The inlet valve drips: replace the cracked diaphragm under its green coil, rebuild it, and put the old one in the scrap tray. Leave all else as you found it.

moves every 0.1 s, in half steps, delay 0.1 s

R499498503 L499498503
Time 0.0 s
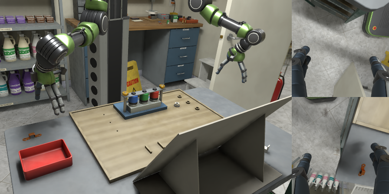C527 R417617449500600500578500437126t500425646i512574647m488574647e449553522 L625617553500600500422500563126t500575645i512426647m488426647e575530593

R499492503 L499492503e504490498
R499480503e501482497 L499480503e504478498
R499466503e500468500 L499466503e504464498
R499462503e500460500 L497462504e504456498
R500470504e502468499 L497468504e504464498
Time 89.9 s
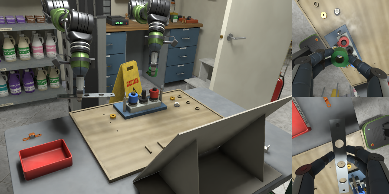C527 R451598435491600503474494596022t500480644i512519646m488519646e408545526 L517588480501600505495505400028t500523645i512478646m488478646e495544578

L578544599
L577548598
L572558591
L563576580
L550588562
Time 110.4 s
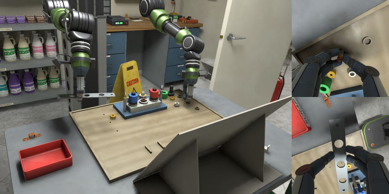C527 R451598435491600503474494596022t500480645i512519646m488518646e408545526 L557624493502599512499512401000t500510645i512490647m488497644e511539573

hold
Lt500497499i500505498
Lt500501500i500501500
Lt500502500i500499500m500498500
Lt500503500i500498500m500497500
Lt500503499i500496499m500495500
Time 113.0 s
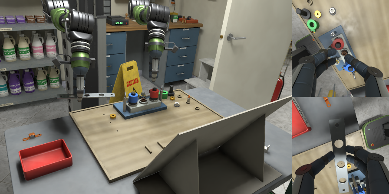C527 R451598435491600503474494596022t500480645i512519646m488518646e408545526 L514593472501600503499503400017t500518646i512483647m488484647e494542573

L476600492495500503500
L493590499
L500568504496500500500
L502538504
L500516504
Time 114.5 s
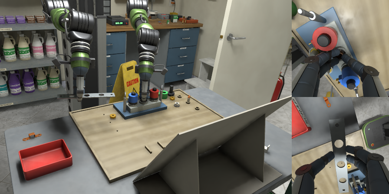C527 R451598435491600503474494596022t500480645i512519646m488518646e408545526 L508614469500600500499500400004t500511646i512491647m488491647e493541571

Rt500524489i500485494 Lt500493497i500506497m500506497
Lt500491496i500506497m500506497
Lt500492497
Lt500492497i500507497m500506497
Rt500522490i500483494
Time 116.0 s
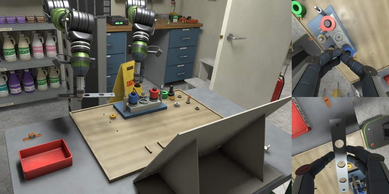C527 R451598435491600503474494596022t500480644i512520646m488519647e408545526 L498595468500600499486499401000t500508645i512493646m488493646e491542572

L393556492501516502500
L397570492500516500500
L405582495500516500500
L417588495498516501500
L440586497498514501500
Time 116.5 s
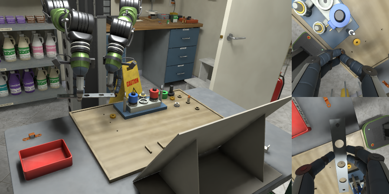C527 R451598435491600503474494596022t500480644i512520646m488519647e408545526 L475609466500600500473501404000t500508645i512493647m488493647e484541569

L462578501498510501500
L483558502498506501500
L495540503
hold
hold
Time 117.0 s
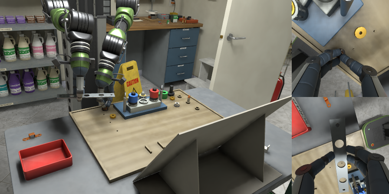C527 R451598435491600503474494596022t500480644i512520646m488519647e408545526 L468623465500600500467500406000t500508645i512493647m488493647e481537563

L500500504
L500500504
hold
hold
Lt500496497i500504497m500504497
Lt500505499i500495499m500495499
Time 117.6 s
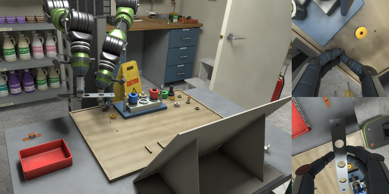C527 R451598435491600503474494596022t500480644i512520646m488519647e408545526 L468624465500600500467500406000t500507645i512493647m488493647e481537563

Lt500511501i500489500m500490500
Lt500512502i500488501m500488501
Lt500509501i500492501m500492501
Lt500503500
hold
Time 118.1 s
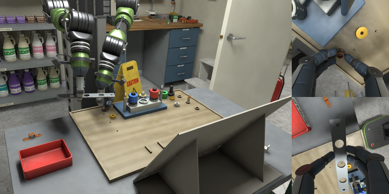C527 R451598435491600503474494596022t500480644i512520646m488519647e408545526 L468624465500600500467500406019t500519646i512483647m488483647e481537563

L501494502
L501474502
L505450504500498500500
L520422508500494500500
L538406512500490500500
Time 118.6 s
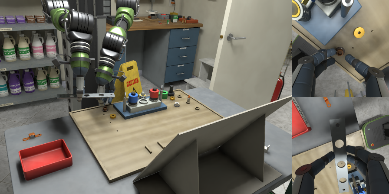C527 R451598435491600503474494596022t500480644i512520646m488519647e408545526 L469619465500600500468500405020t500519645i512482647m488482647e481538565

L564408519500488500500
L586422523500488500500
L605446529502490499500
L615464531502490499500
L619476531502490499500
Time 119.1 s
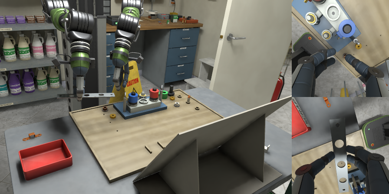C527 R451598435491600503474494596022t500480644i512520646m488519647e408545525 L486602469500600500476499403020t500519645i512482647m488482647e486542573

L620480533500490500500
L620482533500490500500
L620482533500490500500
L620484533502490499500
L619486531501490497500
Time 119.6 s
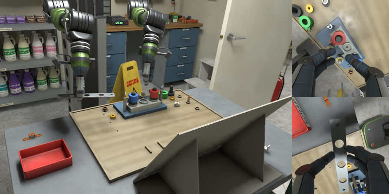C527 R451598435491600503474494596022t500480644i512520646m488519647e408545525 L512598476499600500483500401020t500519645i512482647m488482647e493544578

L619494531501490497500
L617508530500490500500
L607536528500488500500
L591562525500488500500
L565586518499488498500
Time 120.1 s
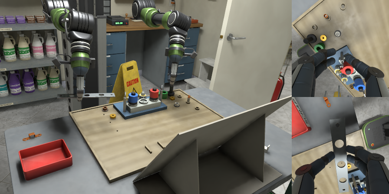C527 R451598435491600503474494596022t500480644i512520646m488519647e408545526 L536599482499600500490500400020t500519645i512482647m488482647e501543578

L540598513499488498500
L518588509
L505566504499494498500
L501536502
L499516503
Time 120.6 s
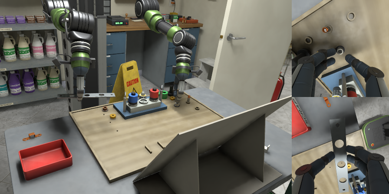C527 R451598435491600503474494596022t500480644i512520646m488519647e408545526 L545619484500600500498500400020t500519645i512482647m488482647e505542576

hold
hold
Rt500521491m500480492 L496510502t500496500i500505500m500505500
L496522502t500495500i500506500
L496522502t500495500i500506500m500505500
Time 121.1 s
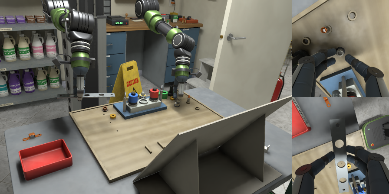C527 R451598435491600503474494596022t500480644i512519646m488519647e408545526 L545621484500600500499500400016t500517645i512484647m488484647e505541576

L498514501500498500500t500495500i500506500m500506500
Lt500495500i500506500m500505500
Lt500495500i500506500m500506500
Lt500495500i500506500m500506500
Lt500499499i500502499m500501499
